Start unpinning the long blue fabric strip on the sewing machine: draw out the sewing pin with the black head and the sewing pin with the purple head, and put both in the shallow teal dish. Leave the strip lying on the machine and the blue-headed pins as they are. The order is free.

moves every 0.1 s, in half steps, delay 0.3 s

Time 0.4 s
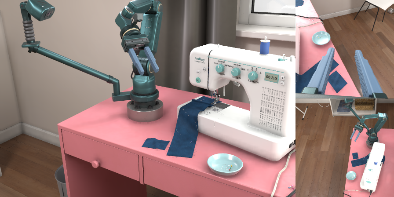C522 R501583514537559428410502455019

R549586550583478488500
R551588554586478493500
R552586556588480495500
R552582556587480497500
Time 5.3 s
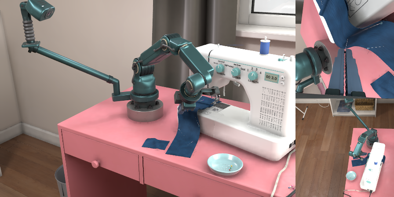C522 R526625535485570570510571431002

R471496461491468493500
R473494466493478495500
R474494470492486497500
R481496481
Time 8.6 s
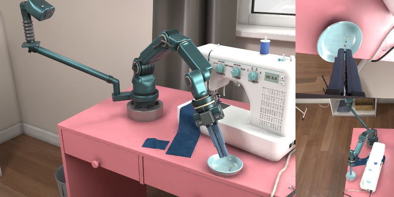C522 R553636473534587465589457481002

hold
R500510500
R500520500
R500528500
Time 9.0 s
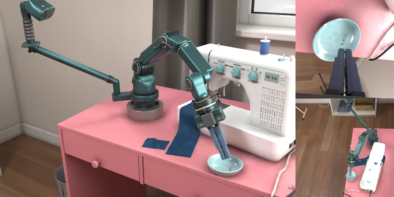C522 R554636472535586464588457482002

R500528500
R500524500
R500520500502500500510
hold
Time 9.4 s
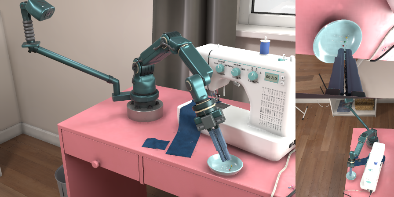C522 R554639472535586464588457482002

R498508500
hold
hold
R500500500
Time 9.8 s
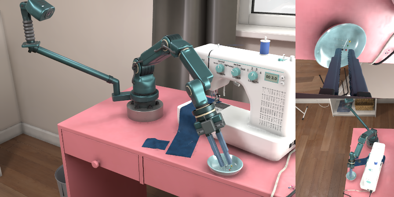C522 R554641472535587465588457482012

hold
hold
R493476509
R482456526502500500500
R474442563517504496500
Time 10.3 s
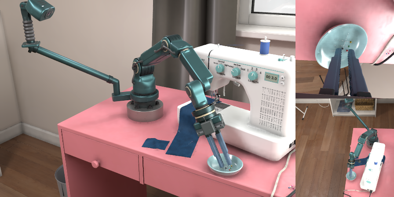C522 R553642472535587465588457482012

R475444601536510491500
R477446640557514486500
R481448665572518480500
R486444678583516472500
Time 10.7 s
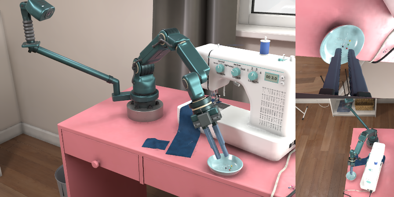C522 R550634480536588470587457478012

R487442682588516467500
R486446678590512463500
R482454671593510461500
R479468667594508464500
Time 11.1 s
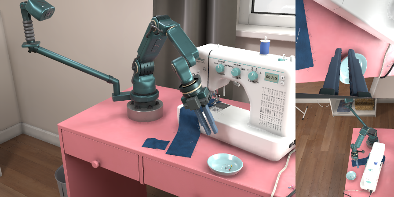C522 R547625509548587506577461450012

R478478662594508466500
R483486655589508473500
R489490644582508480500
R500494621564506489500
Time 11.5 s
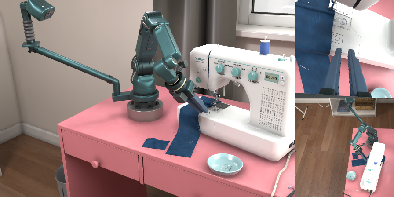C522 R544621532563568538569474432012

R506494596545502495500
R507496560527500498500
R505498531
R502500512
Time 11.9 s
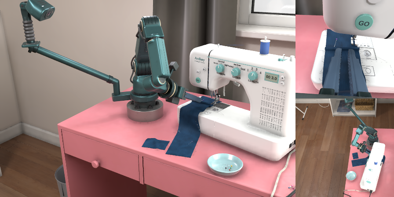C522 R543620552570544556565496424012

hold
hold
hold
R511502508500498500497
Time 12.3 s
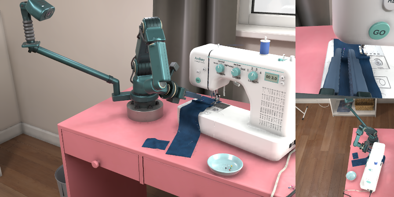C522 R544620556570541559565500424012

R520504517500496500500
R530508527500494500500
R534512529500494500500
R532518527500494500500
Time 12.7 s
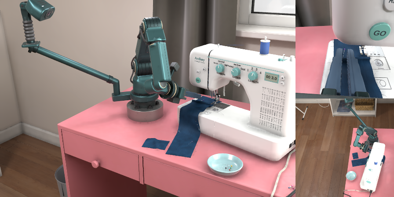C522 R545620557569541560565500424008

R525522522
R518522515
R511520510
hold
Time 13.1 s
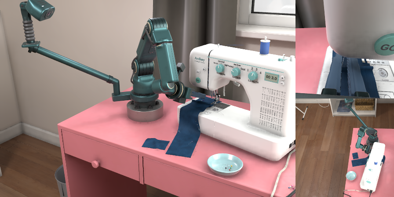C522 R550622561567541562568500427008

hold
hold
hold
R500500500500500500495
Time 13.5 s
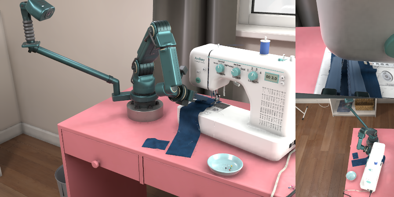C522 R552625562567541562568500427008

hold
hold
hold
hold
R500500500500500500490
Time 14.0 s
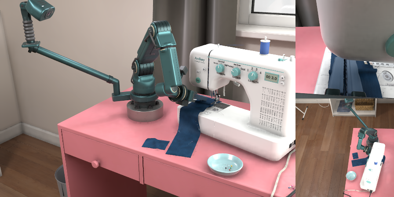C522 R552625562567541562568500427003

hold
hold
R505496505505500497500
R512492512507500493500
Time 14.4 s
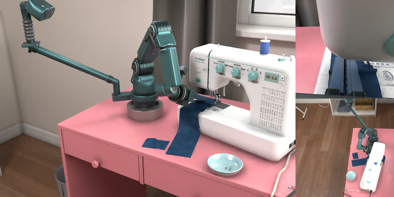C522 R552625562567541562568500427002

R520488517512498488500
R521484521515496484500
R519480519519494483500
R517474519519492481500
R516472517521488481500
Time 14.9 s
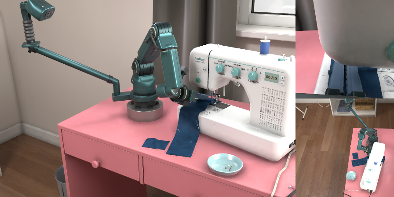C522 R554623565568534565569500427002

R514472516521484481500
R512474516519482483500
R510474518519480483500
R507474519518480485500
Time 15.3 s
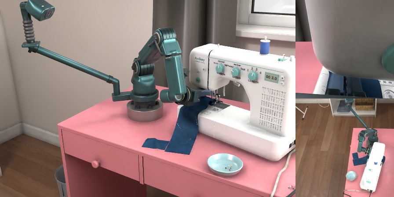C522 R557619568566518573574500432002

R507474519518482487500
R506476517516486488500
R504480515511488492500
hold
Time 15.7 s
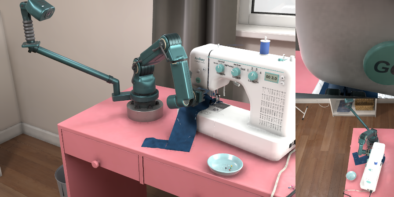C522 R558615570560507580580500440002

hold
hold
hold
hold
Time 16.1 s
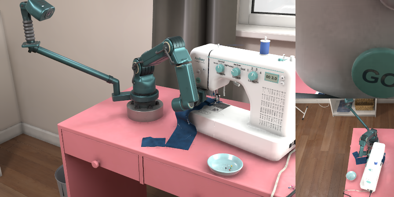C522 R558613572556500583583500444002

hold
hold
hold
hold
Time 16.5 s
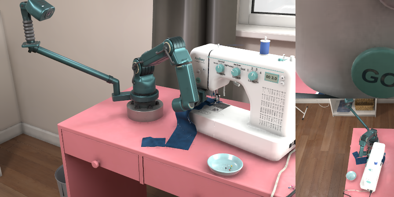C522 R558613572556500583583500444002

hold
hold
R487500482498502502500
R469500461498504502500
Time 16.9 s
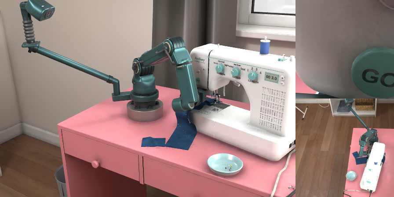C522 R558613572556500583583500444002

R446500429495506503500
R436504403493510505500
R451516381483520516500
R476530365475532529500
R508536352467546542500
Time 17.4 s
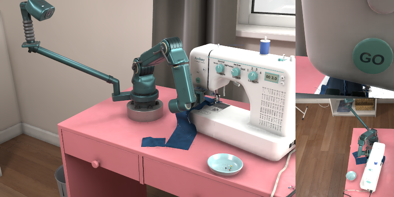C522 R553613565558501582582500442002

R528532340467560548500
R533514333469572546500
R527500330473580543500
R515494332478584539500
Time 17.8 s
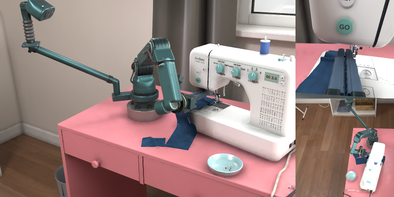C522 R550617545569521570571503429002

R504500335482586538500
R500524340484588538500
R499548344486588538500
R501566344484588536500
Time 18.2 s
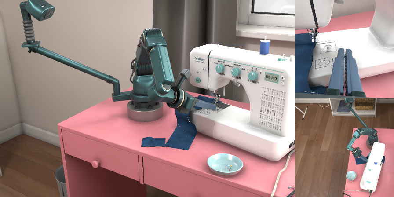C522 R554618516583549528530504405002

R501572342481588534500
R501566346477584529500
R497554358476580523500
R496540378479566517500
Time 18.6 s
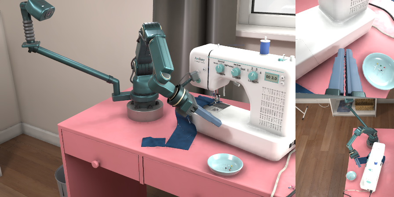C522 R554625495577564492490500401002

R494530404482552510500
R497520437487532506500
R499510465
R500504486
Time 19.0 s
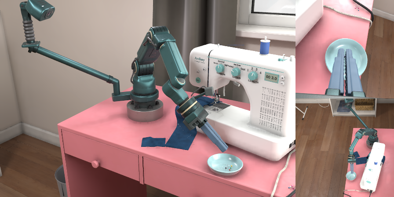C522 R553633473558569457453485413002

hold
hold
hold
R500510500
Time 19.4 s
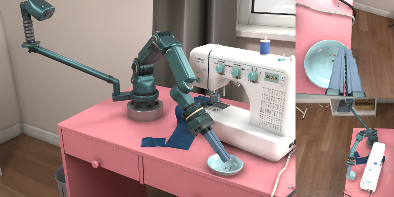C522 R553635467552568448444481419002

R500520500
R500528500
R500528500
R500526500
R498520500500500500510
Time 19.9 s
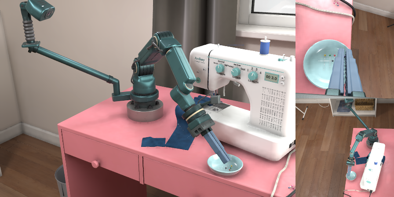C522 R553637467552568448444481419002

hold
hold
R500502500
hold
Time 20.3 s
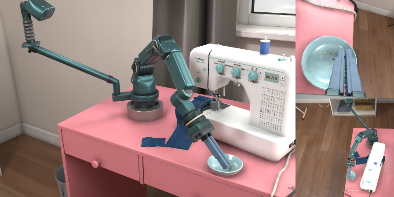C522 R553640467551568448444481419012

hold
hold
R500478502
R497452506498500498500
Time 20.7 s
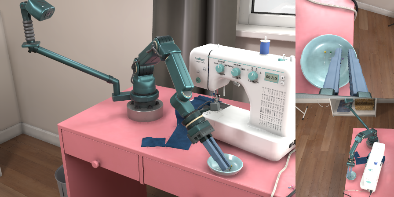C522 R553641467551568448444481419012

R495416507492500497500
R495392507487500494518
R494372511483500493500
R494366515479500491500
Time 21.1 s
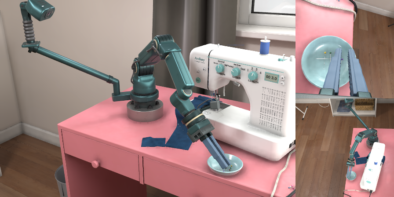C522 R553637468552568448444481419012

R493374519481500491500
R493394519483500493500
R494428513488500496500
hold
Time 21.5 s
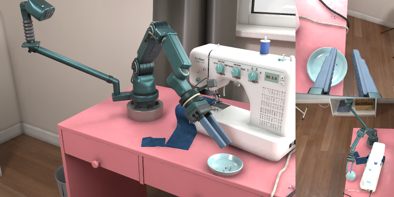C522 R552618470554561442443475421030

hold
hold
hold
R489518517506502501486
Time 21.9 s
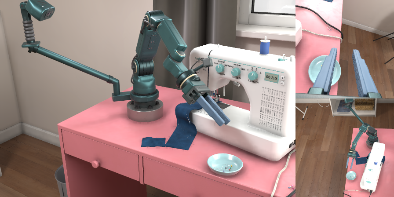C522 R551606472555556438443472423030

R474538537514502502500
R457562560521504505500
R443580581527506506500
R435594595533508509500
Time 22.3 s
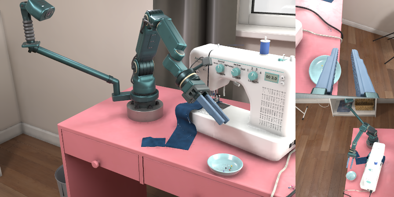C522 R549608474555557439442473423016

R430604605535508509500
R427606610539508510500
R425602612539510510500
R429592607537510510500
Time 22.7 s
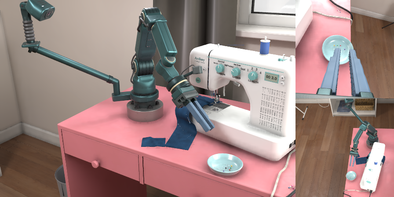C522 R540621487550568447440483422016

R439582598533510509500
R455566574525508508500
R470550552517504507500
R483534530512502504500
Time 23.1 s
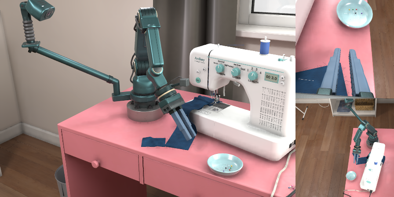C522 R528638505544581460436497423016

R492524515
hold
hold
hold
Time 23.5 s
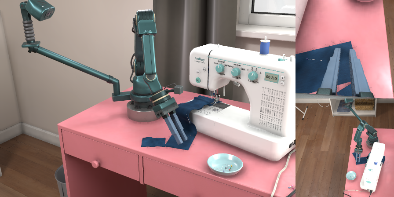C522 R525643510542584465435500424016

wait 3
R500502500
R500504500
hold
R498504500
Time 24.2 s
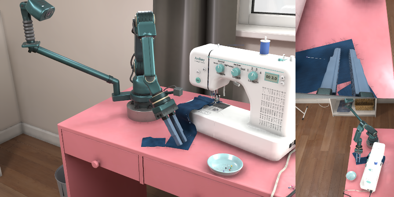C522 R525644510542584465435500424016

R499504496
R499504492
R500506484
R501506480
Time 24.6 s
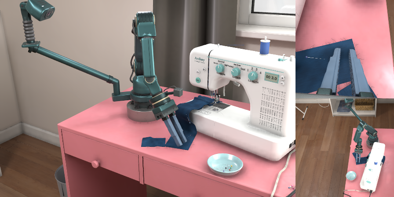C522 R525644510542584465435500424016

R500504474
R500502470
R499502467
R499502467
